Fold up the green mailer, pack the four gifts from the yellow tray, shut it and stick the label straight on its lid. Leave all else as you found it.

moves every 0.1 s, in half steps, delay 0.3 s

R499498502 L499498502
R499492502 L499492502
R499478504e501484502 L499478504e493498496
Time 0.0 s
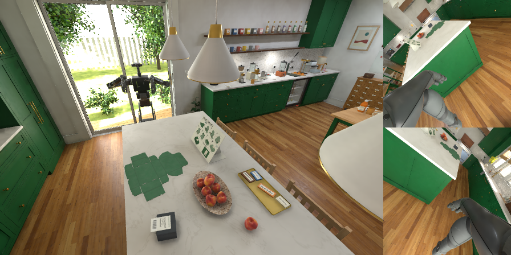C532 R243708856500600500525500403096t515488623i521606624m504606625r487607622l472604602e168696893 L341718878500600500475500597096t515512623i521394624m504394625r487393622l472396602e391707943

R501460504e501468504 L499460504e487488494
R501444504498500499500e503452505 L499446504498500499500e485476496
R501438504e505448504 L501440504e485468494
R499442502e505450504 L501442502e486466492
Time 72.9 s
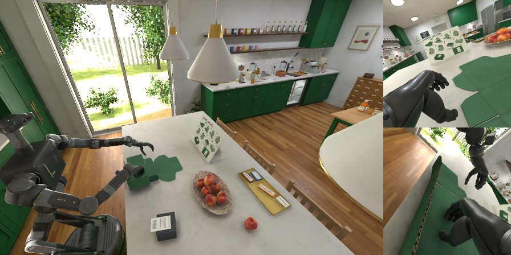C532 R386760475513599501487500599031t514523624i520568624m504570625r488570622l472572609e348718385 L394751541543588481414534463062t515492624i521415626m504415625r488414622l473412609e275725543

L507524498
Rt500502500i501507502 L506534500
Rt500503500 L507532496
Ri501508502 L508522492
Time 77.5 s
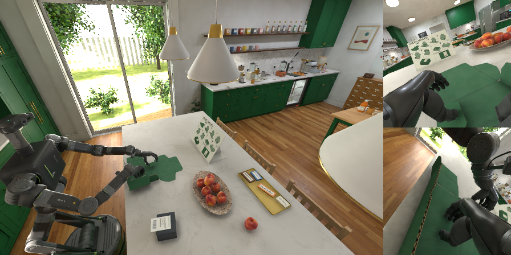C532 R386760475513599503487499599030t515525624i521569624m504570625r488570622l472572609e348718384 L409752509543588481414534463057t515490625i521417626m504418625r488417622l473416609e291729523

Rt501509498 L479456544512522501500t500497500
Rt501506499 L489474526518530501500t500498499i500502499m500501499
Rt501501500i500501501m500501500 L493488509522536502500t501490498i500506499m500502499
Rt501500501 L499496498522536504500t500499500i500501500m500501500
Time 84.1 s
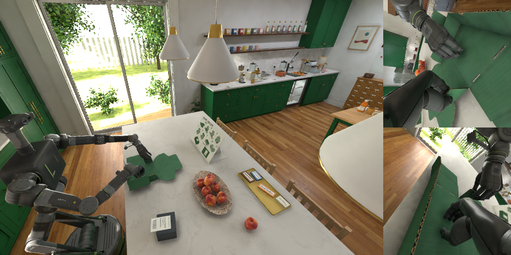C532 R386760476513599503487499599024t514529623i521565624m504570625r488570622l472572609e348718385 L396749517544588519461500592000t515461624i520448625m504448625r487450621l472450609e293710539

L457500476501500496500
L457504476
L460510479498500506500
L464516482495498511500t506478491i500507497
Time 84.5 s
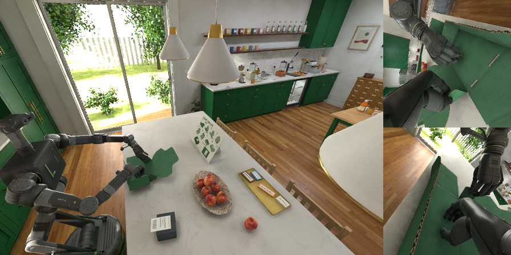C532 R386760476513599503486499599024t514529623i521565624m504570625r488570622l472572609e348718385 L390747514549585521461500592000t514461624i520448625m504448625r487449621l472450609e286712544

L468520481493498517500
L469524483493498517500
L473528484493500517500
L477532487493500517500
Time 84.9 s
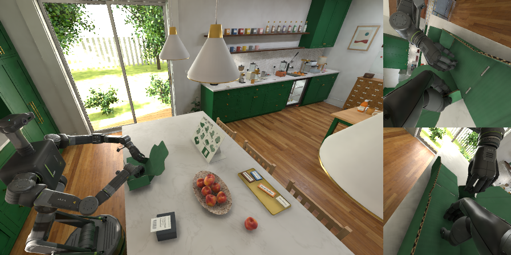C532 R386760476513599503487499599024t514529623i521565624m504570625r488570622l472572609e348718385 L383748511547586520460500592000t512461624i521448625m504448625r487448622l472450609e281714547

L480532490493500517500
L486530492494500513500t508478491l501501500
hold
L496516499498498506500
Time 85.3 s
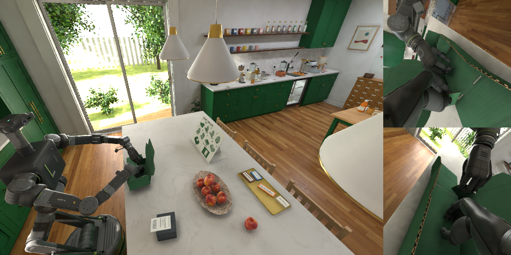C532 R386760476513599503487499599024t514529623i521565624m504570625r488570622l472572609e348718385 L378751508540590517461500592000t512461624i521448625m504448625r487449622l472450609e280714547

hold
hold
Lt508478491i499509496l499501499
hold
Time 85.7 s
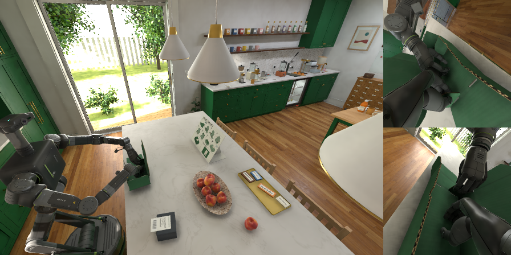C532 R386760476513599503487499599024t514529623i521565624m504570625r488570622l472572609e348718385 L377753507537592515461500592000t513461624i521447625m504448625r487449621l473450610e280715546

hold
R499506487t501496502i500505502r500501500l500501500
R501470488t501492502i500507502m500503500r500503500l500503500
R502436492t501489501i501509501m500507500r500506500l500506500
R502406501t500491500i501507500m500508500r500507500l500507500
R498398501 L496508505
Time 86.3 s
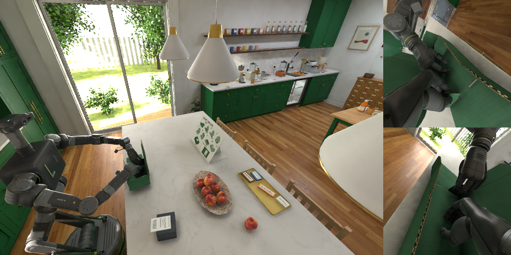C532 R386760475513599502487499599026t514528623i520567624m504570625r488570622l472572609e348718385 L377754507536592515461500592000t514461624i521447625m504448625r487449621l472450609e280715546

R498400499t500497500
R503404490504500499500e519456491
R511412476508502500500
R523436446519504499500
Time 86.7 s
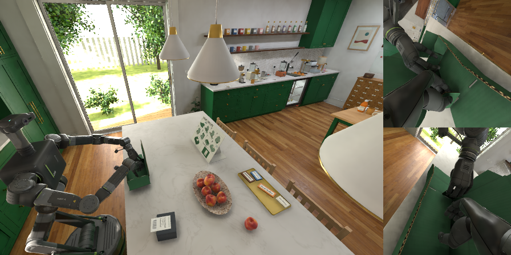C532 R387749474512599500487501599044t515518624i521576625m504577625r488577622l472579609e351712384 L377754507536592515461500592000t515460624i521447625m504448625r487450621l472450609e280715546

R533462420530508498500
R538484401538510498500
R541492397540510499500
R540502401540510499500
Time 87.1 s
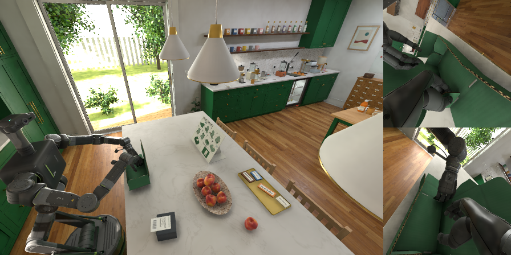C532 R389730471513599506488496599047t515516624i521577625m504578625r488578622l472580609e353705380 L377754507536592515461500592000t515460624i521447625m504448625r487450621l472450609e280715546

R538512409538510498500
R531530417538510498500
R527548426537512500500
R523570434535514500500
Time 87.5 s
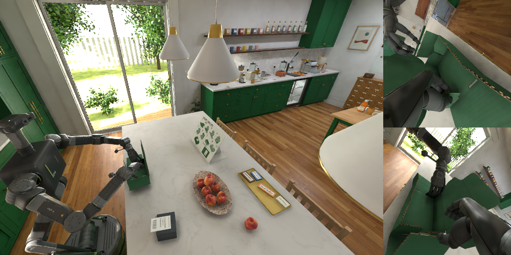C532 R397727453516594530494471595047t515516624i521577625m504578625r488578622l472580609e347713359 L377754507536592515461500592000t515460624i521447625m504448625r487450621l472450609e280715546

R520576443534514499500
R512556464523510500500
R504524487
hold
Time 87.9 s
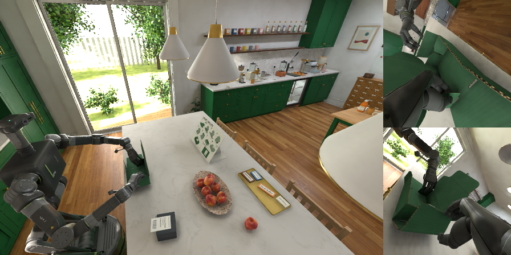C532 R403735438520584551501448585047t515516624i521577625m504578625r488578622l472580609e336723348 L377754507536592515461500592000t515460624i521447625m504448625r487450621l472450609e280715546

hold
hold
hold
hold
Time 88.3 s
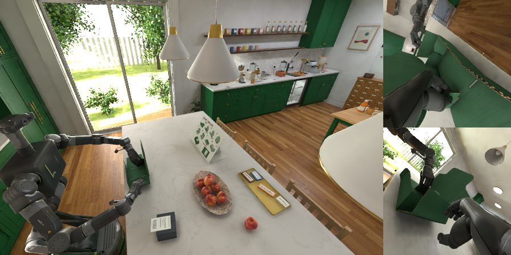C532 R405742434522578559504439579047t515516624i521577625m504578625r488578622l472580609e330729348 L377754507536592515461500592000t515460624i521447625m504448625r487450621l472450609e280715546

R495494503
hold
hold
hold
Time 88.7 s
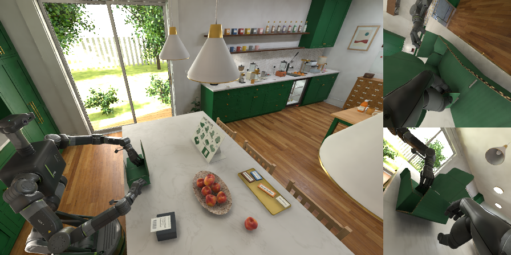C532 R404742434522578558504440580047t515516624i521577625m504578625r488578622l472580609e330729348 L377754506536592515461500592000t515460624i521447625m504448625r487450621l472450609e280715546

R491522518507492498500
R484544535515486498500
R478546550517484499500
R479524552511488497500e497520539
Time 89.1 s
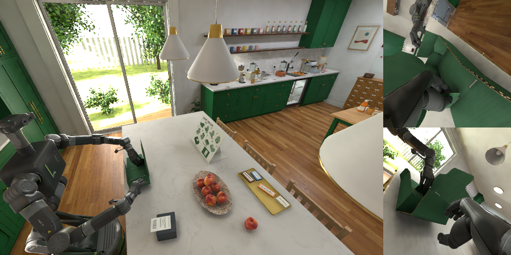C532 R404742434522578558504440580047t515516624i521577625m504578625r488578622l472580609e330729347 L377754507536592515461500592000t515460624i521447625m504448625r487450621l472450609e280715546

R478506556506490493500e504510530
R480494557500492492500
R479490559495492488500
R481488559488492484500i500499500
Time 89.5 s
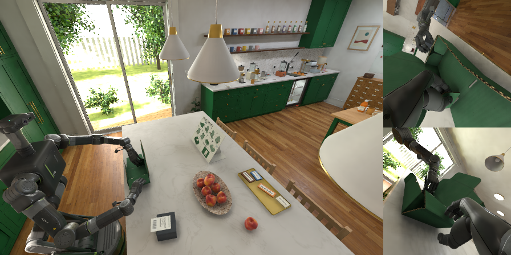C532 R401748442517572567497432574047t515516624i521578625m504578625r488578622l472580609e329735356 L377754506536592515461500592000t515460624i521447625m504448625r487450621l472450609e280715546

R482490555481492478500
R484494550478492475500
R490500537475494472500
R492506527473496472500
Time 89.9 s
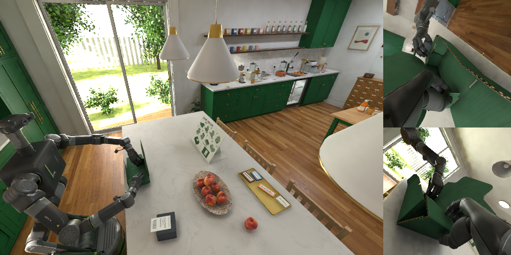C532 R397747454520573566486436575049t515515624i521578625m504578625r488578622l472580609e331735360 L377754506536592515461500592000t515460624i521447625m504448625r487450621l472450609e280715546

R495510517471498471500t500503500
R496514513471498471500
R495516511471498471500i500499500
R495516511471498469500t501502500
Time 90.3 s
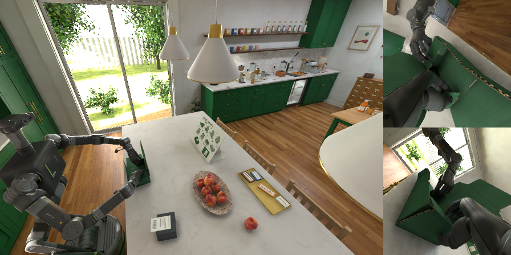C532 R396748460531579553473454584049t515514624i521578625m504578625r488578622l472580609e335731362 L377754507536592515461500592000t515460624i521446625m504448625r487450621l472451609e280715546

R497516510474498468500i500499500
R498518508476498466500e511488499
R498520508476498466500e508490500
R498518506478498469500e505496504
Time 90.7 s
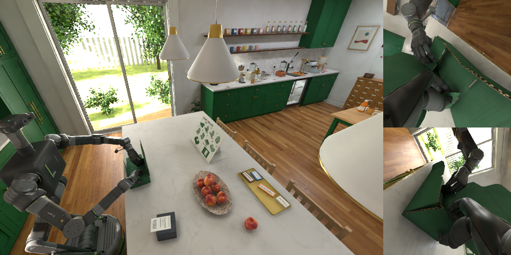C532 R396751461547580538465477591047t515516624i521578625m504578625r488578622l472580609e338728362 L377754507536592515461500592000t515460624i521446625m504448625r487450621l472451609e280715546

R498510506485498479500
hold
R497506503499500498500
Lt508479491i499511495r501503499l501500500
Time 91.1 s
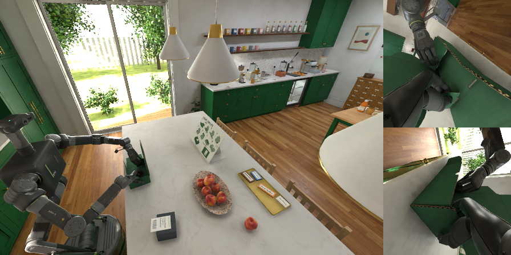C532 R397754462563573527461499592046t515517624i521578625m504578625r488578622l472580609e339727362 L377754507536592515461500592000t515460624i521446625m504448625r487450621l472451609e280715546

hold
R499506502m500495500r500495500l500495500
R501506498501502498500
R501504496501502496500m500495500r500495500l500495500
R504504495t500499500i500500501m500495500r500495500l500495500
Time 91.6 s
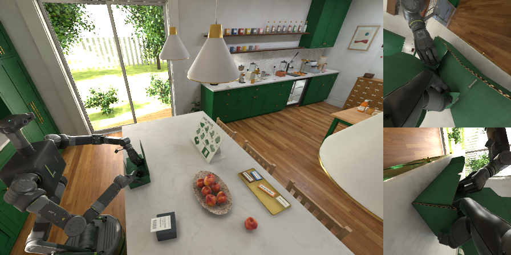C532 R397754462564572527460501592047t515517624i521578625m504578625r488578622l472580609e340726362 L377754507536592515460500592000t515460624i521446625m504448625r487450621l472451609e280715546

R504502493501500496500i500499500m500495500r500495500l500495500
R504502493503500497500i500499500m500495500r500495500l500495500
R505500491m500495500r500495500l500495500
R504498493503500497500t501516498i500491499m500496499r500499500l500499500
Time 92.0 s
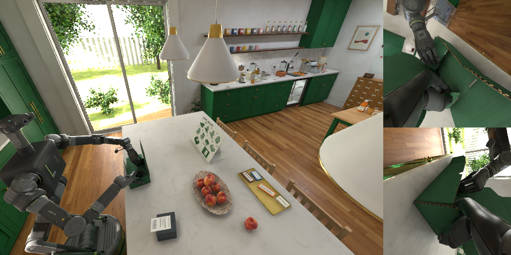C532 R398754461565572527461501592044t515516624i521579626m504571625r488571622l472573609e339726362 L377754507536592515461500592000t516460624i521446625m504448625r487450621l473450609e280715546

R505498491t502531492i500483497m501492497
R505498491501498496500t504541485i499478494m501489495
R505498489t503530487 Lt506479491
R503496490t504526489i499479494m500486495r500497500l500497500
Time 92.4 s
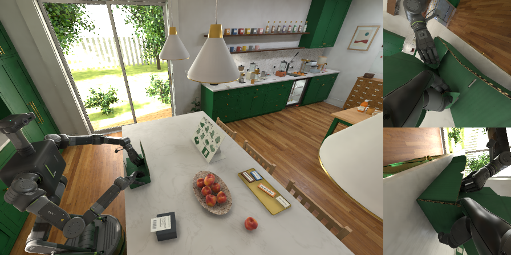C532 R399755460566570528460500592034t515523624i521575625m504568626r488567622l472569609e339727360 L377754507536592515461500592000t516460624i521446625m504448625r487450621l473450609e280715546

R502496494501500498500t505522491i500479494m500484495r500495500l500495500
Rt505522491i500478494
Rt506525489i499477493m501482494r500496500l500496500
Rt506526489m501482494r500495500l500496500
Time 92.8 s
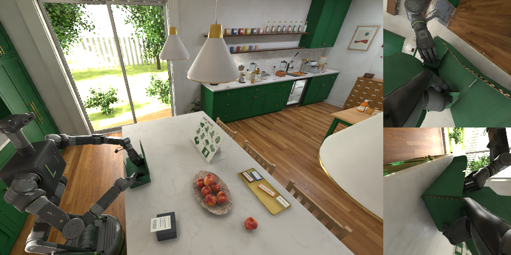C532 R400755459566569529459501591016t514538620i521569624m504566625r488566622l472568609e338727359 L377754507536592515461500592000t516460624i521446625m504448625r487450621l473451609e280715546

R499500498t506527488i498478492m501482493r500495500l500496500
R499506498t506527487m500482492r500493498l501496500
R499512498t507528486i499479492m500481491r500493497
R499514498
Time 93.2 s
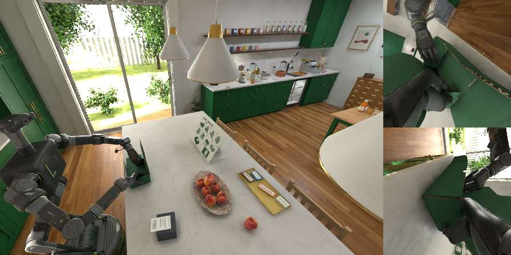C532 R400755459567569529459501591012t514538621i521565625m505563626r488562622l472562609e338726359 L377754507536592515461500592000t516460624i521446625m504448625r487450621l473451609e280715546

R498516499
R498522499
R499528498
R499534498
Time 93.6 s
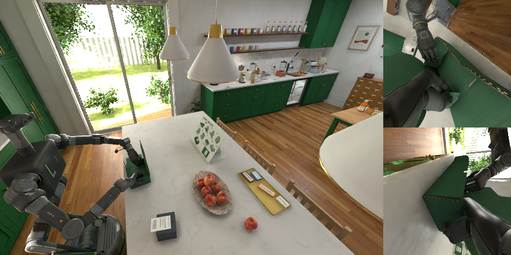C532 R400756458567568529459501591010t513538621i520563624m504562626r487560622l473559609e338727359 L377754507536592515461500592000t515460624i521446625m504448625r487450621l473450609e280715546

R499536498t507529485m500487494r501495498
hold
hold
hold
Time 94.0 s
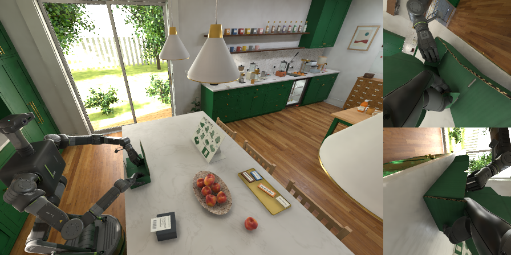C532 R400756458567568529460501592007t512538621i520560624m504560625r487559621l473559609e338727359 L377754507536592515461500592000t515460624i521446625m504448625r487450622l472450609e280715546

hold
R498538499t507526488i500486495m501489495l500499500
R499544498t507520492i500489496m501490496r501497499 Lt505480492m501507497l501501500
R499548496t506517494i501492497m501492497
R499554496t506514495i501494498l500498500
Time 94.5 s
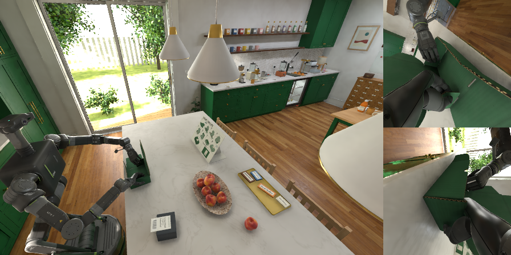C532 R400757458567569528461501592005t511539620i520559624m504559625r487559621l473559609e338727359 L377754507536592515461500592000t515460624i521446625m504448625r487450622l472450609e280715546

R500558494t506512496i500496499m500494498r500498500l500499500
R500560492t506512497i500497499m500495498r500499500
R500560492t506511497i500498499
Rt506511497r500498500
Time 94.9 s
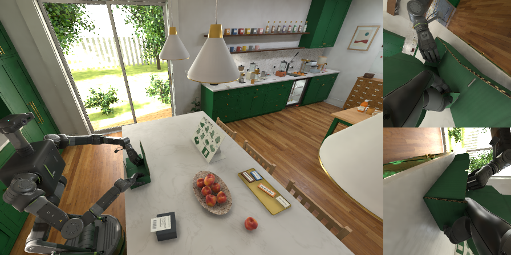C532 R400757459567569527461501592005t511538621i521557623m504558625r488558621l472558609e338727360 L376754507536592515461500592000t515460624i521447625m505448625r487450622l473450609e280715546

Ri500499499m501496498
Rt506513496i500496499m501494498l500499500
hold
Ri500497500r500498499
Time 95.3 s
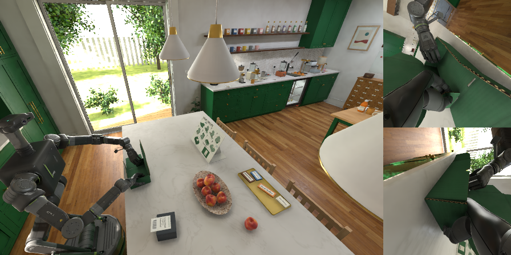C532 R399758459566570527462501592006t511536622i521557623m504557625r488558621l472558609e338728360 L376754507536592515461500592000t515460624i521447625m505448625r487450622l473450609e280715546

Rl500498499
Rt506512496
hold
hold
R506502500500500500500 L506502500500500500500
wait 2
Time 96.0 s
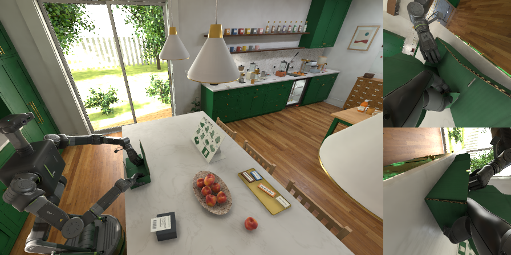C532 R399758459565571527461501592005t511536622i521556624m505556625r487557621l472557609e338727360 L376754507536592515461500592000t515460624i521447625m505448625r487450622l473451609e280715546

hold
Rt504513496i500497499m500494498
hold
hold
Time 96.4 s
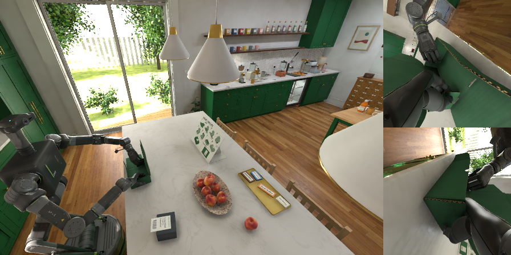C532 R400758459565572526461501592006t512536622i521556624m505557625r487557621l472557609e339727361 L377754507536592515461500592000t516460624i521446625m505449625r487451621l473451609e280715546

R498498499500500500500 L498498499500500500500
hold
L498498499
hold
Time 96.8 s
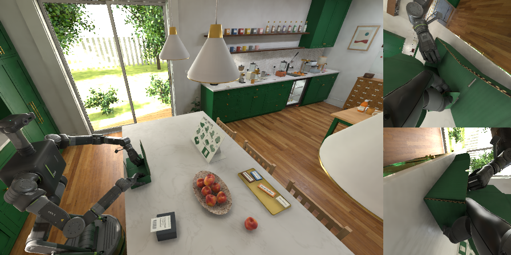C532 R400758459565571527461501592005t512536622i521556624m505556625r487557621l472557609e338727361 L377754507536592515461500592000t516460624i521446625m505449625r487450621l473451609e280715546

hold
R498498499500500500500 L498498499500500500500
hold
hold
hold
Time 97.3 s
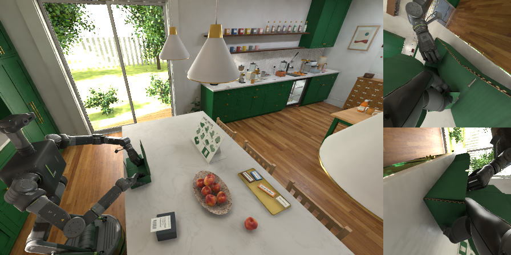C532 R400758459565572526461502592006t512536623i521556624m505556625r487557621l472557609e339727361 L377754507536592515461500592000t516460624i521446625m505449625r487450621l473451609e280715546

Rt502508498i500498500m500496499r500499500l499500500 Lt503487496i499506498m500504498r500502499
Rt500501500i500499500m500499500r500499500l499500500 Lt500498500i500501500m500501500r500501500
Rt500499500i500501500m500501500r500501500l500501500 Lt500501500i500499500m500499500r500499500l500499500
Rt500499500i500502500m500502500r500502500l500502500 L498498499t500501500i500499500m500498500r500498500l500498500
Rt500498500i500503500m500502500r500503500l500503500 Lt500502499i500498499r500497500l500497500
Ri500503500m500503500r500503500l500503500 Li500497500m500497500r500497500l500497500
Rt502492500i500508500m500510499r500509500l499510500 Lt500508500i500493500m500491500r500490500l499490500
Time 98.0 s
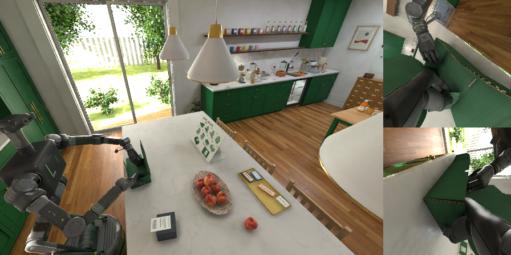C532 R400758459565572526461502592008t511534623i521557624m505557626r487558621l472557609e339727361 L377754507536592515461500592001t515462625i521445625m505447626r487450622l473451609e280715546

Rt503491501i500509501m500511500r500510500l500512500 Lt500512500i500487500m500487499r500484500l499485500
Rm500508500 Lt500516500i500484500m500486499r500481500l499482501
Ri500504501l501505500 Lt500518500i500482500m500485500r500481500l500479501
Lt500519500i500482500m500482501r500481500l499479500
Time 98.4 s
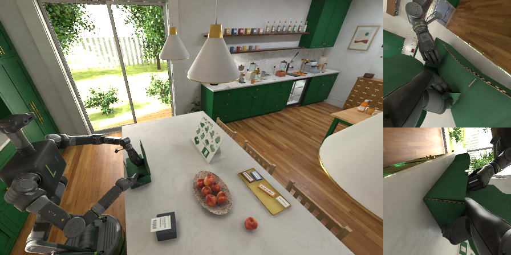C532 R400758459565572526461502592019t512530623i521563624m504564625r487564621l472564609e339727361 L377754507536592515461500592011t515466624i521440625m505441625r487443621l473444609e280715546

Rt501499500i500502500l500501500 Lt500513500i500488500m499485501l501486500
hold
Ll501497499
Ll500498499
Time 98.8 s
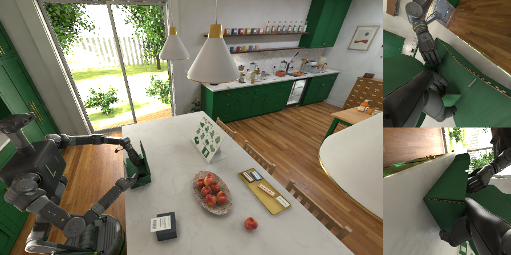C532 R400758459565572526461502592030t514524624i521569625m504570626r487570621l473572609e339727361 L377754507536592515461500592053t515488624i521418625m505421625r487418622l472418610e280715546

hold
hold
hold
hold
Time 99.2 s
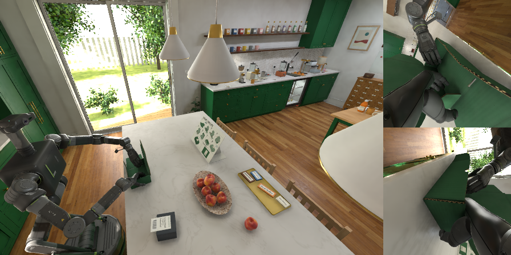C532 R400758459565572526461502592031t515524624i521570625m504570626r487570621l472572609e339727361 L377754507536592515461500592062t515492624i521414625m504415626r487414622l473413609e280715546

hold
R499498498 L496496499499498502500
R499498496
L496496499
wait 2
R499508496499498502500 L484466498499496502500
R500512492498498506500 L472436494497492503500
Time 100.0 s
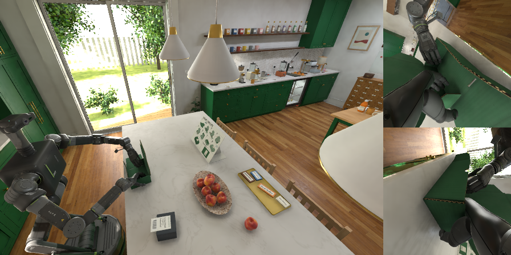C532 R400758459565572526461502592031t515524624i521570625m504570626r487570621l472572609e339727360 L377753507535592515460500592062t515492624i521414625m504415626r487414622l473412609e280715547

R500496494498496508500 L463420492493482502500
R501474496497496510500 L460436489491472502500
R504456501498496508500 L462460487490464499500
R503446503500496508500 L464480488488460497500
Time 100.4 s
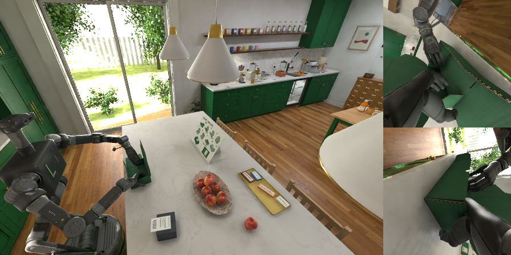C532 R400759458562574526460501592031t515524624i521570625m504570626r487570621l472572609e339727361 L373746506534593515457501590062t515492624i521414625m504415626r487414622l473412609e279713548

R501448502498496508500 L465494490487458494500
R501446502497498510500 L465500490487458494500
R501448504497498510500 L465502490487458494500
R500448506497498512500 L467502491489458495500
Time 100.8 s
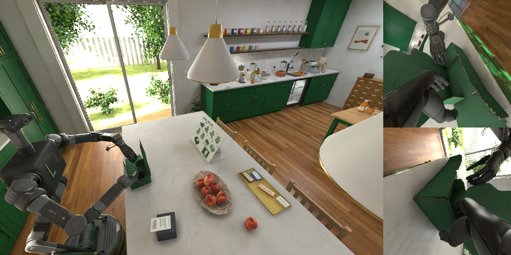C532 R401752458557578526458500591031t515524624i521570625m504570626r487570621l472572609e342723362 L367739504531594516437507578062t515492624i521414625m504415626r487414622l473412609e273712552

R497458510496500513500 L467500491489458495500
R492464512495504517500 L467500491489460495500
R487476515495508519500 L467500491487458494500
R485482517493508517500 L467502491487458494500
